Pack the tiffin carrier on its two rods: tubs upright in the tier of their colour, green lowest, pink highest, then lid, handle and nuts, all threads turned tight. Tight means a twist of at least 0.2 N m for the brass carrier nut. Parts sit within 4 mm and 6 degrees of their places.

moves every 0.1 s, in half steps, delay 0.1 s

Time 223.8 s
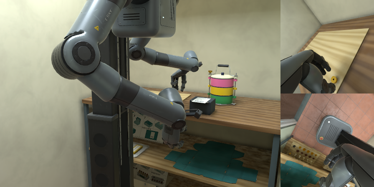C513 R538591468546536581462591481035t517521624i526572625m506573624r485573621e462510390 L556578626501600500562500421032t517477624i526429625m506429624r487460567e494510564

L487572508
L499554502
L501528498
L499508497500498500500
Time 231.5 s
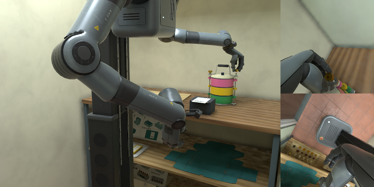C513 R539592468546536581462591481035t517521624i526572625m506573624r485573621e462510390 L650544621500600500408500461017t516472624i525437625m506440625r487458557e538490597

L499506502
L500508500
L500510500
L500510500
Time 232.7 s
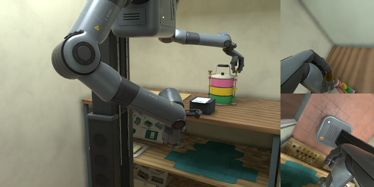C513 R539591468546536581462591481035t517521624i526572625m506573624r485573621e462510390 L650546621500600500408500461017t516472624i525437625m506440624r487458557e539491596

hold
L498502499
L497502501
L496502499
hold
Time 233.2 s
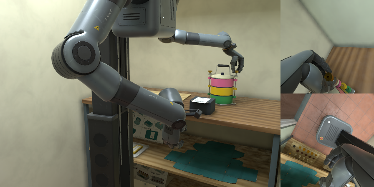C513 R539592468546536581462591481035t517521624i526572625m506573624r485573621e462510390 L650546621501600500408500461017t516472624i525437625m506440624r487458557e538491596

hold
L499502497
Lt500489497i499508497m500506497r500499500
L500502500
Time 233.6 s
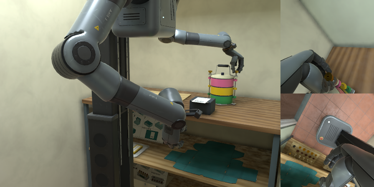C513 R539592468546536581462591481035t517521624i526572625m506573624r485573621e462510390 L650546621501600500408500461017t515472624i525437624m506440624r486457557e538491596

L499502502
hold
L497504501
L498506499
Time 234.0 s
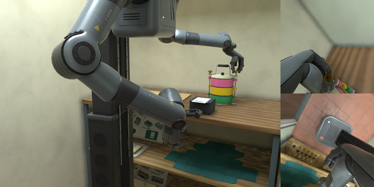C513 R539592468546536581462591481035t517521624i526572625m506573624r485573621e462510390 L650546622501600500408500461017t515473624i525438624m506441624r486457557e538491596

L498510499
L498514499t502488497m500505498
L500514500
L498510499
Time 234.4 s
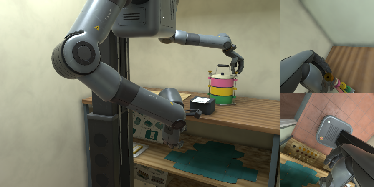C513 R539592468546536581462591481035t517521624i526572625m506573624r485573621e462510390 L650549622500600499408500461017t515472623i525437624m506440624r486457557e539492596

hold
hold
hold
L498502496502484501500t502492499i500506499m500505499
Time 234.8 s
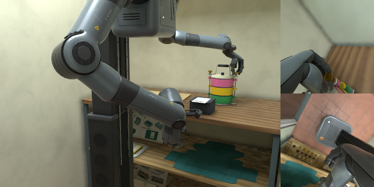C513 R539591468546536581462591481035t517521624i526572625m506573624r485573621e462510390 L650549622500600500408500461017t515472623i525437624m506440624r486457557e539492596

L497502493504466505500t501498500i500502500m500501500
L500504490513438513500t500501500i500499500m500499500
L504506491523410523500t500502500
L509504494526400530500t500503500i500499500m500500499
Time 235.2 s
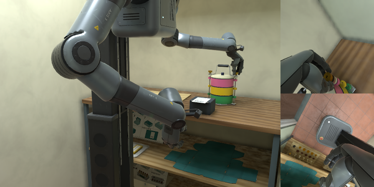C513 R538591468546537581462591481035t517521624i526572625m506573624r485573621e462510390 L649550621490599506434498425021t515473624i525434625m506436625r486457557e548498590

L515498496522402532500t500503500i500499500m500500499
L513492499514412522500i500497500m500499499
L506490502508424510500i500498500m500499499
L501494503502454504500
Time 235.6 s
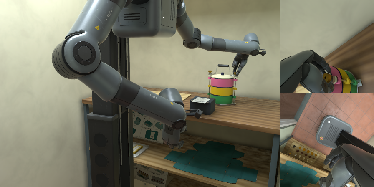C513 R539592468546537581462590481035t517521624i526572625m506573624r485573621e462510390 L651550621470596501496500400026t515475624i525432625m506433625r486457557e575497576

L497494501
Lm500502499
Lm500503499
hold
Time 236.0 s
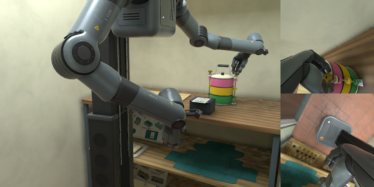C513 R538591468546536581462591481035t517521624i526572625m506573624r485573621e462510390 L650549621470595499503500400026t515476623i525432625m506434624r486457557e577496574

L503500499
Lt502494500i500505500m500499500r500503510
L501496498501502498500
hold
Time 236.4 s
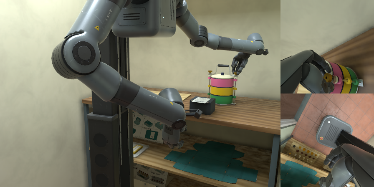C513 R539592468546536581462591481035t517521624i526572625m506573624r485573621e462510390 L650549621470595500502500400021t516472624i525435625m506433624r487460564e577496574

L498498499501504498500t501495498i500503499m500504499r500500502
L499500497500524500500t502485495i499508497m500509497r500499498
L497500493500566500500t502478492i499512496m500512496r500500497e425510553
L496500492500598500500t502478492i499512496m500512496r500500497
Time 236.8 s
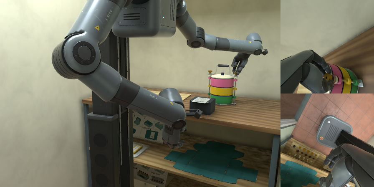C513 R539592468546536581462590481035t517521624i526572625m506573624r485573621e462510390 L651549621471596507478501402016t517469623i525438624m506434624r487459564e569498580

L492502494497608501500t503475490i499512495m500514494r500500497
L489502498497610501500t502476491i499511496r500500497
L490502500498608499500t502478491m500513494r500500497e404456560
L492502502500608500500t501479492i499510497m500512495r500500497e421440555
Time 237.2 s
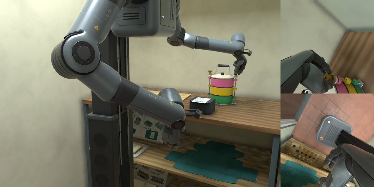C513 R539591468546536581462591481035t517521624i526572625m506573624r485573621e462510390 L650549620485595526413500450015t518468622i525438624m506435624r487460561e546492594

L494502505499610502500t501480492i499509497
L497500508498588499500t501481493i499508497m500511495r500499498
L502500508498542496500m500510496r500499498
L504500508498510499500t500482494i499507498
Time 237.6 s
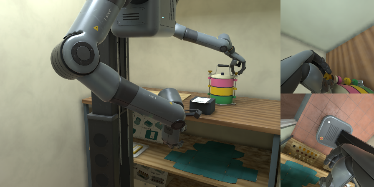C513 R538591468546536581462591481035t517521624i526572625m506573624r485573621e462510390 L650549620503595530400501509016t518469622i525438623m506435624r487459558e538480601

Lt500481494r500499499
hold
L502502501500500500500
hold
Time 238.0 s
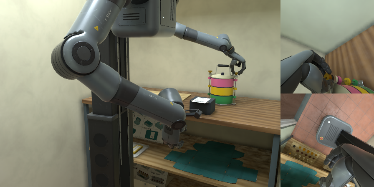C513 R539591468546536581462591481035t517521624i526572625m506573624r485573621e462510390 L650549620503595530400500510016t517469623i525438624m506435624r487458557e538479601

hold
hold
L500500500t500480493m500511496
hold
hold
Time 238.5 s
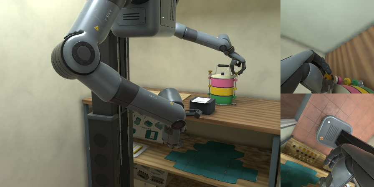C513 R539592468546536581462591481035t517521624i526572625m506573624r485573621e462510390 L649549619503595530400500510016t516469623i525438624m506435624r487458557e538479601

L502500501
L502500501500498500500t500485495i500506498m500509496
L503502502500486500500t500495499i500502500m500503499
L505502506500468500500t500501500i500499500m500499500
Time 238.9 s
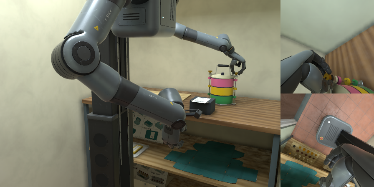C513 R539591468546536581462591481035t517521624i526572625m506573624r485573621e462510390 L650549620502595530400500505017t516470623i525438624m506435624r487458557e538481601

L505502506500438500500t500501500i500498500
L507502504502414501500t500501500i500498500m500498500
L508502503502404501500t500501500i500498500m500498500
L507500500502404501500t501502500i500498500m500497500
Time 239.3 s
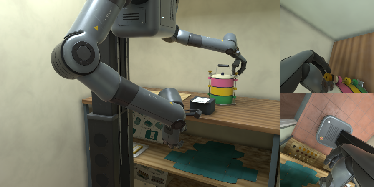C513 R539591468546536581462591481035t517521624i526572625m506573624r485573621e462510390 L650549621485596525414500449023t516473623i525435624m506432624r487458557e546493594

L506498502503414499500t501501499i500498500m500498500e575526457
L505498503503430499500t501502500r500500501
L502498501502458501500t500502500i500498500r500501505
hold
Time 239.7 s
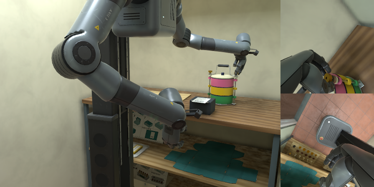C513 R539592468546536581462591481035t517521624i526572625m506573624r485573621e462510390 L651549621475596515450501414026t517475623i525433624m506431624r487458558e559497586

Li500498500r500501505
Lr500501505
hold
Lr500500503
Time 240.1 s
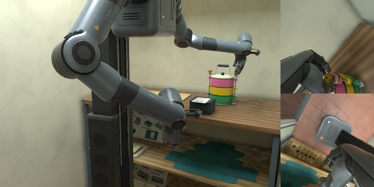C513 R539591468546536581462591481035t517521624i526572625m506573624r485573621e462510390 L650549621475596515450501413028t517475623i526431624m506431624r487460565e560497586

L499500502t500496500i500503500m500505500
L494502505r500500501
Li500503500m500505500
Lt500502500i500503500m500505500
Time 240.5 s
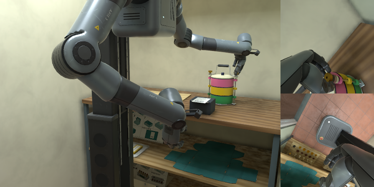C513 R539591468546536581462591481035t517521624i526572625m506573624r485573621e462510390 L650549621475595515450501413022t517473623i525434624m506435624r487460567e559497586

L501500498499502502500i500503500m500505500
L501500498499504502500i500499500m500505500
L501500498500516500500t501494499i500502499m500503498
L498500496498536499500t502480495i499508498m500508496r500500497
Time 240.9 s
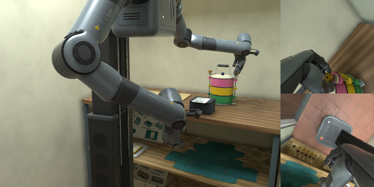C513 R539592468546536581462591481035t517521624i526572625m506573624r485573621e462510390 L650549622475595517445500416021t517474623i525434624m506439625r487460567e558497587

L498498496498550499500t503471490i499514496m500512493
L497498498498554499500t502478493i499511497m500510495r500500497
L498500499500554500500t502477492i499513496m500512494r500500497
L498500499500552500500t502474490i499515495m500513493r500500497e459474528
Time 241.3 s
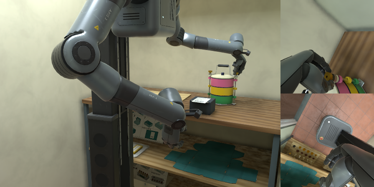C513 R539591468546536581462591481035t517521624i526572625m506573624r485573621e462510390 L650549621483595525417500444016t517470623i525435624m506439624r487460563e548494593

L497498498498552499500t503470488i499516495m500515493r500500497
L497498498498552499500r500500497
L498500499499540497500t503471488i499516494
L500498500501520498500r500499497
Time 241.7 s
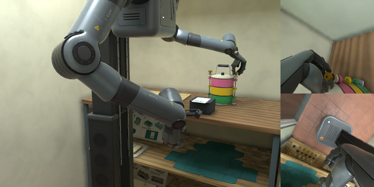C513 R539591468546536581462591481035t517521624i526572625m506573624r485573621e462510390 L650549621494596529403500477016t517470623i525436624m506439624r487460559e540488597

L500498500500504500500t502474490i499514495m500513494
Lt501481493i499511496m500510495
Lr500499499
Lt500490497i500505499m500505498
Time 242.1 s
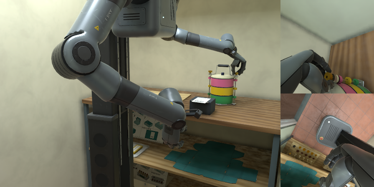C513 R539591468546536581462591481035t517521624i526572625m506573624r485573621e462510390 L650549621494596529402500479017t517471623i525435624m506439624r487458557e540488598

Lt500499500i500500501m500501500r500500501
Lt500501500i500499500m500499500r500501501
L499500497500498500500t500501500i500499500m500498500
L499502497500490500500t500501499i500498499m500498499
L500500500500480500500t500502500i500498500m500498500
L500500500502458501500t500503500i500497500m500497500
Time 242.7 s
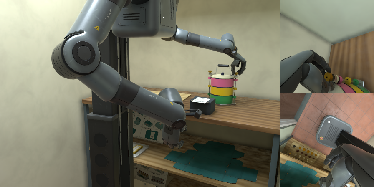C513 R539591468546536581462591481035t517521624i526572625m506573624r485573621e462510390 L650549621493596528403501474022t517473623i525433624m506436624r487459558e541490597

L503500499502432501500t500502500i500499500m500498500e547530474
L506500499500416500500m500498500r500500501
L507498500502412501500i500502500m500498500r500500502
L506498502502410501500i500501500m500498500r500501505
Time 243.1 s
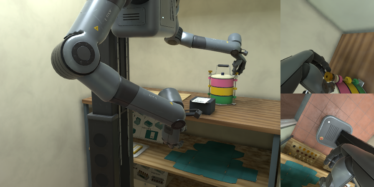C513 R539591468546536581462591481035t517521624i526572625m506573624r485573621e462510390 L650549621480596520430500429026t517475623i526431624m506433625r487459558e554497589

L505498503502410501500t500500501r500501506
L502498504502416501500i500499500r500501506
L501496503502428501500
L499498502502450501500
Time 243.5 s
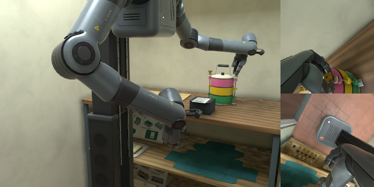C513 R539592468546536581462591481035t517521624i526572625m506573624r485573621e462510390 L650549621472596504487500401027t517475623i525432624m506432625r487460565e573498577

L499498502502476501500
Lr500500501
hold
hold
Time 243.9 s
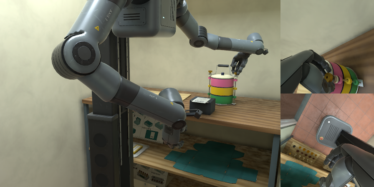C513 R539592468546536581462591481035t517521624i526572625m506573624r485573621e462510390 L650549621471596499504500400027t517475624i525431624m506432625r487460566e577496574

hold
L501500498499502502500t500497500i500502500m500503500
L501502498499504502500t500495500i500504500m500505500
L501500498500504500500t500495500m500505500
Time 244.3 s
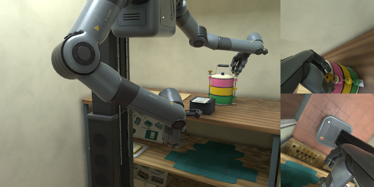C513 R539592468546536581462591481035t517521624i526572625m506573624r485573621e462510390 L650549621470595499502500400023t517473624i525433624m506434625r487460567e577496574

L502500497500512500500i500504500
L501502496500548500500t501489497i500505499m500505498r500499499e444508540
L497502493498586499500t502478492i499510497m500510495r500500497
L493502493498604499500t503475490i499510496m500512494
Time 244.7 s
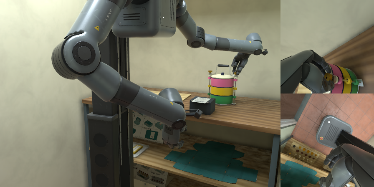C513 R539592468546536581462591481035t517521624i526572625m506573624r485573621e462510390 L650549621471595507477500403018t517470623i525436624m506435625r487460566e565498582

L492502494498610499500t502479493i499509497r500500497
L492502497497612501500t501481493m500511495r500500497
L493502500497612501500t501480493i499510497m500512495r500500497e411448556
L494502501496606499500t501481493r500500497
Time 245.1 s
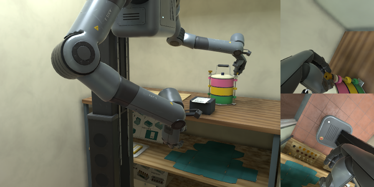C513 R539591468546536581462591481035t517521624i526572625m506573624r485573621e462510390 L650549620485595527412500452016t518468623i525435624m506436624r487460562e544491595

L495502504496602499500
L498500506499572497500i499509497m500511495r500499497
L501500506499532497500
hold
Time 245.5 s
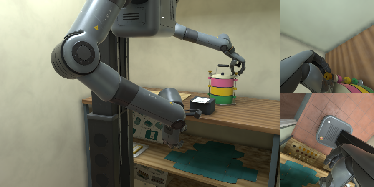C513 R538591468546536581462591481035t517521624i526572625m506573624r485573621e462510390 L649549620504595530401500513016t517469623i525436624m506436624r487459559e539479601

L503500502r500499499
Lm500510496r500499499
L503500502500490500500t500490497i500504499m500505498
L502500501500474500500t500501500i500499500m500500501r500501501
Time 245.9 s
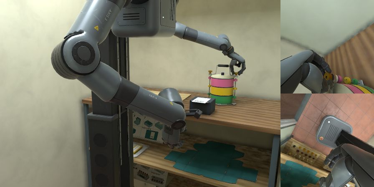C513 R539591468546536581462591481035t517521624i526572625m506573624r485573621e462510390 L650549620504596529401500513017t517469623i525436624m506436624r487458557e539480601

L503502499500444500500m500499500r500501501
L504502498502412501500t500501500i500498500m500499500e530564467
L506502499502394501500t500502500i500498500m500498499
L508500503502386501500
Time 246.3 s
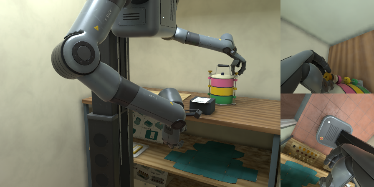C513 R539592468546536581462591481035t517521624i526572625m506573624r485573621e462510390 L650549620489596527407499464022t517471623i525433624m506433625r487459558e545492595

L508498503502386501500
L508498503503386502500
L505498503503396502500
L502496504503410502500i500501500
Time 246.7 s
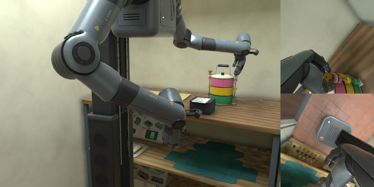C513 R539591468546536581462591481035t517521624i526572625m506573624r485573621e462510390 L650549621472596509467499406024t517473623i525432624m506433624r487459558e567499580

L499496504503440502500t500501500r500501503
L499498502502474501500t500502500i500500501m500499500r500501505
Lr500500505
Li500499500r500500503
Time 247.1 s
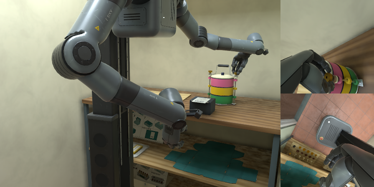C513 R539592468546536581462591481035t517521624i526572625m506573624r485573621e462510390 L650549621470595499503500400025t517474623i525433624m506432624r487460562e577497574

L500500500500500500500i500499500m500500501r500500503
Lm500500501r500500503
L501500498t500498500i500503500m500502500r500500503
L500500500500502500500t500496501i500505500m500505500
